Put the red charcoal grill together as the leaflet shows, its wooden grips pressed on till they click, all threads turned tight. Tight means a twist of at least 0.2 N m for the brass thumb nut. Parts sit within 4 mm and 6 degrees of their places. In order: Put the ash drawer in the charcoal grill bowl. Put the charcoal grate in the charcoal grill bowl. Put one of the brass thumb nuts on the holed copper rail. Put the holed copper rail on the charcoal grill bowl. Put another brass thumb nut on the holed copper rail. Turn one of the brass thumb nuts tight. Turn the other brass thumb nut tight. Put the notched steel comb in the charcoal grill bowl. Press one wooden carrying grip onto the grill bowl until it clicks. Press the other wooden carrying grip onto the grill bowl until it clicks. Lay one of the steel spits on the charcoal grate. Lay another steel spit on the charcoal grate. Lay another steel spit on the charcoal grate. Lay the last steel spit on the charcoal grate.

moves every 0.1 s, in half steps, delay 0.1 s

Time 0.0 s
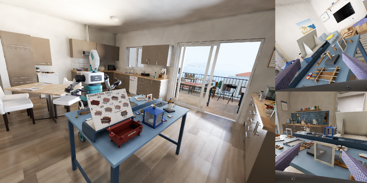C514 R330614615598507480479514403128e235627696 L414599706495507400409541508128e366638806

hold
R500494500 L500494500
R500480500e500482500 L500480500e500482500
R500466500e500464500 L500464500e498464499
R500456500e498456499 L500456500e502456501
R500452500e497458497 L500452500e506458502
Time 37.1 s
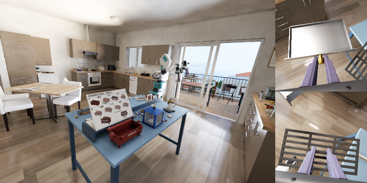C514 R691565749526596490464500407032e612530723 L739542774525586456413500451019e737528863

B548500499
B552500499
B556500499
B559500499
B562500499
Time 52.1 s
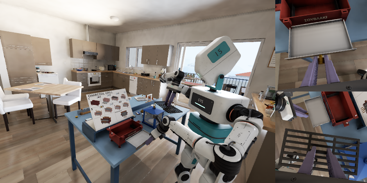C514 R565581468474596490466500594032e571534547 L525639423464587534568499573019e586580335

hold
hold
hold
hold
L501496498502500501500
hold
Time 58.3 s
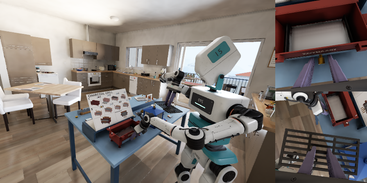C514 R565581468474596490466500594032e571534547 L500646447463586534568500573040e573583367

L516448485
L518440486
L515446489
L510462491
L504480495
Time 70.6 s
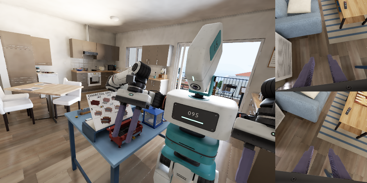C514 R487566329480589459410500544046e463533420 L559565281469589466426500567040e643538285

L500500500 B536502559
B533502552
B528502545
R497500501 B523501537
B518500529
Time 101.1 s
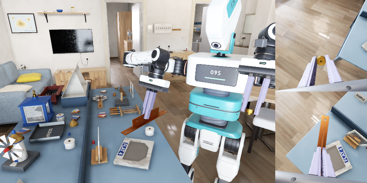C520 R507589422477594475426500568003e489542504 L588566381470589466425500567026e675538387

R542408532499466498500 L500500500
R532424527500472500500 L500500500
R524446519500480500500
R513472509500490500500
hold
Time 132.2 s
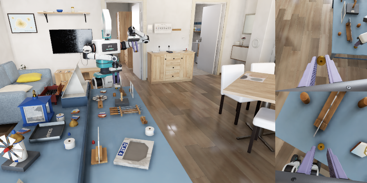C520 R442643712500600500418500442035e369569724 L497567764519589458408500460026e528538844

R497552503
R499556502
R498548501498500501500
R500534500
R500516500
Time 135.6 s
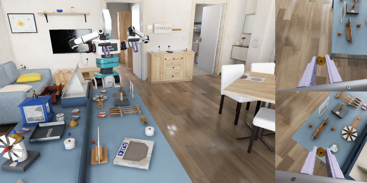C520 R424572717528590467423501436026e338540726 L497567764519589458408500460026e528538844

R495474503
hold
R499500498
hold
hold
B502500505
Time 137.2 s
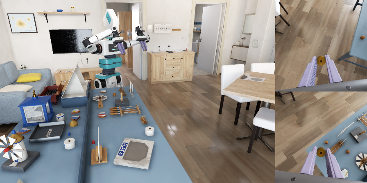C520 R474566720539589477448500414026e394536699 L529566787531589467426500432026e531538876

L501500502 B529502578
B529502578
B529502577
B528502575
B526502571
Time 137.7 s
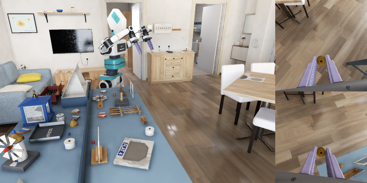C520 R513567734543589488473500404026e436536692 L548567813539589476447500415026e527538897

B524502566
B522501560
B520501553
B517501545
B514501536
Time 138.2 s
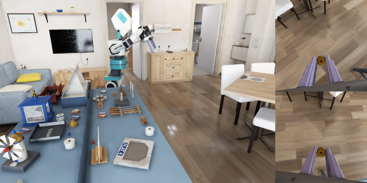C520 R545567755545589499498500400026e480536696 L559567841544589486470500405026e518538917

B510500527
R498500499 L499500498 B506500518
R497500497 L499498496 B503500508
B499500502
L499500498 B495500501
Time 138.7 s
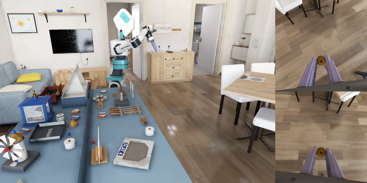C520 R555567765545589503507500400026e496536700 L561567852545589491479500402026e514538924

B492500502
R498498501 B489500504
B485500506
B481500507
B477499507
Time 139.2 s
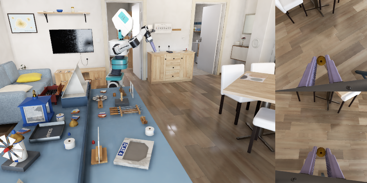C520 R551567767545589504508500400026e492536701 L556567853545589491480500402026e507538925

L498498501 B474499509
B471500510
B468500511
B464500512
B461499514
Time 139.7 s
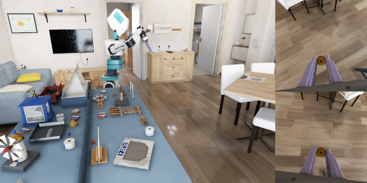C520 R535567772545589506512500401026e478536704 L537567859545589493484500401026e483538929

B458499515
B456499516
B453500516
B450500517
B447499518
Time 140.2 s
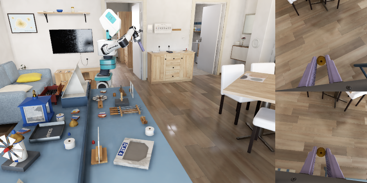C520 R516567778545589508518500402026e464536707 L513567865545589495490500401026e458538932

B444499519
B442499520
B440499521
B438498522
B436498522
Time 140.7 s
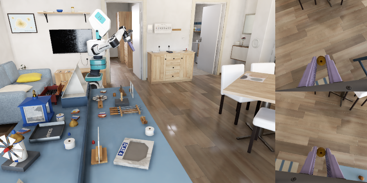C520 R483567786544589512526500403026e435536711 L473567872546589499498500400026e408538934

B434499523
L498500501 B433499523
B431499524
B430498524
B429498525
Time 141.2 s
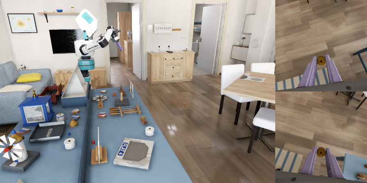C520 R452567791543589515534500406026e413536712 L435567876546589503506500400026e370538933

B428498525
B427498525
B427498525
B426499526
R500500500 B426499526
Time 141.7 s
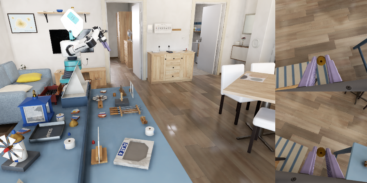C520 R410566793541589520543500410026e377536710 L384567876545589508517500401026e307538924

B426498526
B426498526
B426498526
B426498525
B427498525
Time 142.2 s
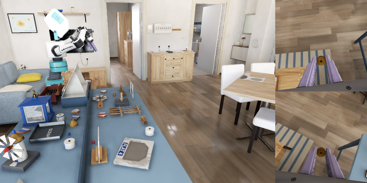C520 R371567791539589524552500415026e346536706 L336567871544589512527500404026e256538912

B428499525
B429499525
B430498524
B432498524
B433499523
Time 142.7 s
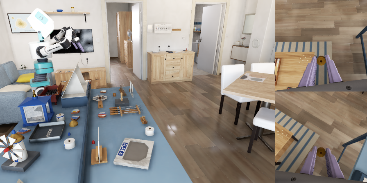C520 R334566786536589527560500420026e318536698 L292567862543589516536500407026e208538895

B435499522
B437499522
B438499522
B440499521
B443499520
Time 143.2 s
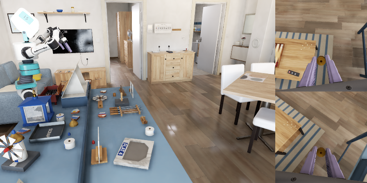C520 R301567778534589530567500426026e293536690 L252567850541589520544500410026e167538876

B445499519
R502500499 B447499518
L502500499 B450499517
B453499516
B456499515
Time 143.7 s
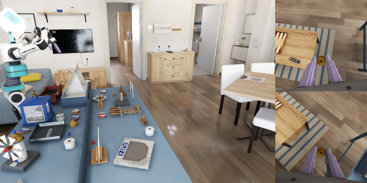C520 R277566770532589533572500430026e277536682 L224567838540589523550500413026e140538861

B459499514
B462500513
B465500513
B468500512
B472500510
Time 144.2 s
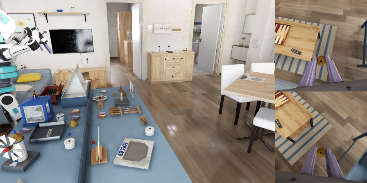C520 R256566762530589534576500435026e260536673 L199567827538589525555500416026e112538843

B475500508
B478499507
B482499506
B486500505
B489500504
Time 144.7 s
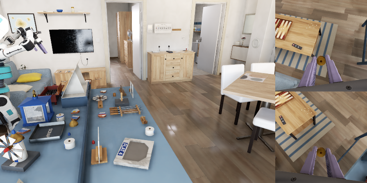C520 R245566756529589535578500437026e252536669 L186567820537589526557500418026e100538835

B492500503
hold
B499500497
B499500489
B498500477
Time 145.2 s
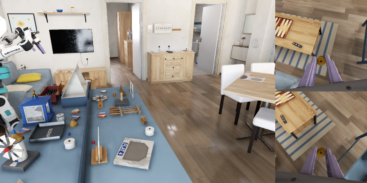C520 R243566755529589535578500437026e251536668 L184567819537589526557500418026e099538833

B496500464
R501500496 L501498498 B495500453
B495501444
L501498498 B494501436
R500500500500502500500 B494500430
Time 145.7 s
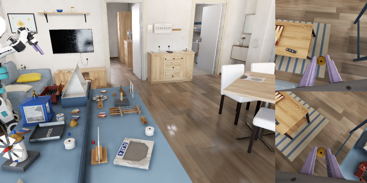C520 R247567736533589531568500426026e242536648 L199567807541589520545500410026e116538835

B494500427
B493501426
B493501426
R498498501 L498500501 B494500429
B494500434
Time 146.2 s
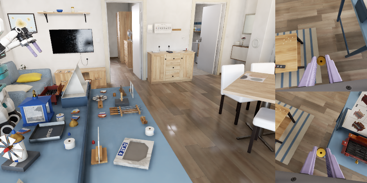C520 R247566695541589519541500409026e213536611 L223566778545589507515500401026e156538828

B495500441
B496500449
B496500460
R501500502 L501500502 B497500471
L499500502 B498500483
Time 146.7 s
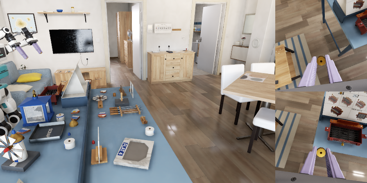C520 R241567671544589511523500403026e195536597 L233567757545589499496500400026e174538820

R501500504 L499500504
hold
hold
R500500500500498500500
hold
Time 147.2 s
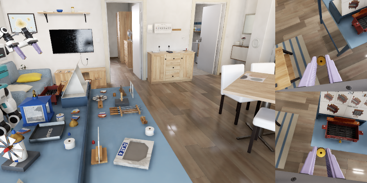C520 R240567668544589509520500402026e191536595 L234567754546589497493500400026e176538819

hold
hold
B501500499
B508500496
B520500489
B533499482
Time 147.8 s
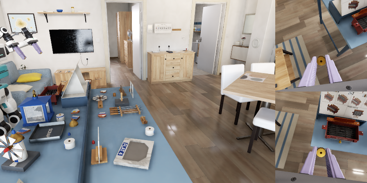C520 R241566667545589509520500402026e194536594 L236566753546589497492500400026e182538818

B544499477
B552499472
B558499469
B561498467
R501500498 L501500498 B562498467
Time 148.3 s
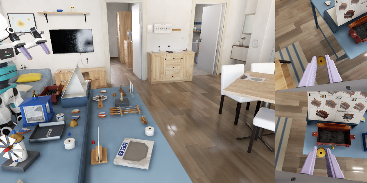C520 R265566655545589505510500401026e210536587 L268566742545589492482500402026e224538811

B559498467
B555498470
B548499474
B539499479
B527499485
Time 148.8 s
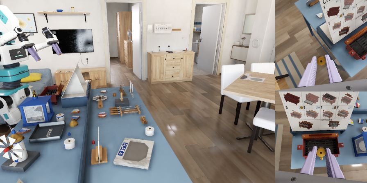C520 R288567640545589500500500400026e224536579 L301567725544589487472500404026e259538801

R497498503 L497498503 B515500491
hold
hold
hold
R499500498 L499500498
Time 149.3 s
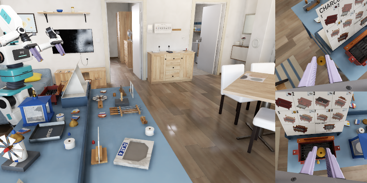C520 R293566635545589498496500400026e228536577 L309567721543589486469500405026e269538798

hold
hold
hold
L500516484501498504500
L503536464503496510500
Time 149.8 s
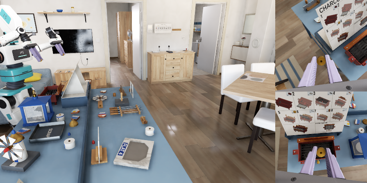C520 R293566635545589498496500400026e228536577 L309567721543589486469500405026e269538798

L505552447504496514500
L504560437502494516500
L502566431503492518500
L502566431505494517500
L504566431505494517500
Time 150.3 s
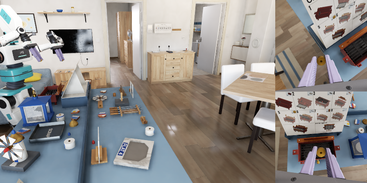C520 R293566635545589498496500400026e228536577 L310583704529595492475499403026e279542778

L504566431503492518500
L502566431503494518500
L502564431502494516500
L502564431502494516500
L502564431502494516500
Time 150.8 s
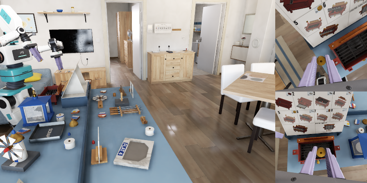C520 R293566635545589498496500400026e228536577 L311602685512599497481499402026e284549756

L503566435504494515500
L504564443504494514500
L501556467500496508500
L501544489
L500522500
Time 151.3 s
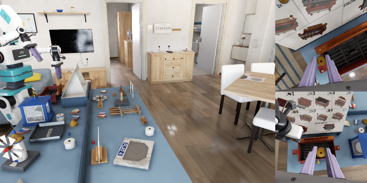C520 R293567635545589498496500400026e228536577 L311619671500600500486500401026e283557740

L500506500
hold
hold
L514516505
L524532506
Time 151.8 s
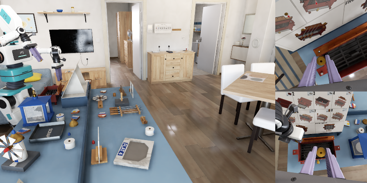C520 R293567635545589498496500400026e228536577 L311621671500600500486500401026e283558741

L518538504
L506532500
L502516499
hold
L500500500
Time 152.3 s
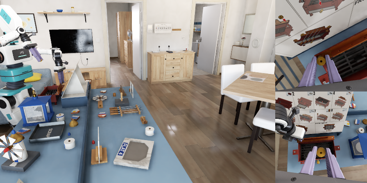C520 R293566635545589498496500400026e228536577 L315629672500600500486500401026e283562740

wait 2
L501504502
L501508502
L500510500
L500510500502500499500
L500508500
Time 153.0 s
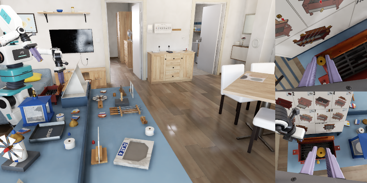C520 R293566635545589498496500400026e228536577 L315630672500600500486500401026e283563740

L500508500
hold
hold
hold
R509514494499492502500
R517528487496482507500
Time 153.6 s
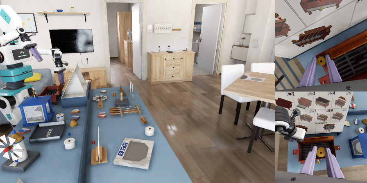C520 R293567635545589499497500400026e228537576 L315631672500600500486500401026e283563739

R526540483494474510500
R530546482493470512500
R531550477493468512500
R531550477493468512500
R531550477493468512500
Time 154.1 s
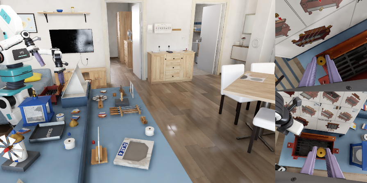C520 R300577631536593504521496402026e230543576 L315631672500600500486500401026e283563740

R531550477493468512500
R531550475492468510500
R531550475490466511500
R531550477491466513500
R531550477493468512500
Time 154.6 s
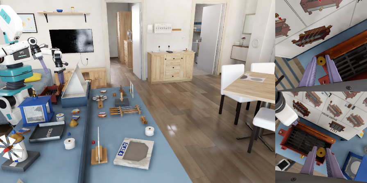C520 R309593623521598506554494416026e236549579 L315631672500600500486500401026e283563740

R531550475493468512500
R531548475492468510500
R531550475490468511500
R532550473491468513500
R532552473493468512500
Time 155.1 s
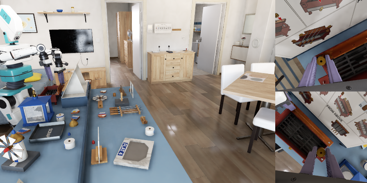C520 R318607617507600504578497437026e245553588 L315631672500600500486500401026e283563740

R529554478492470510500
R519554485495480505500
R509546494498492501500
R501526498
hold
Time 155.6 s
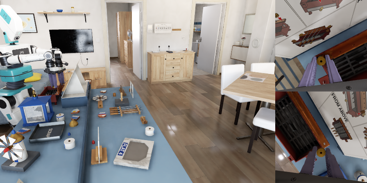C520 R323620612500600500588500453026e250558594 L315631672500600500486500401026e283563740

R500500500500500500500
hold
R502504501
R514518505
R522532506
R520536505
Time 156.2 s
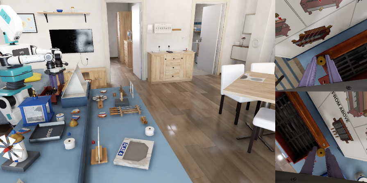C520 R325623613500600500588500453026e252560597 L315631672500600500486500401026e283563740

R511532501
R504518499
hold
R500500500
hold
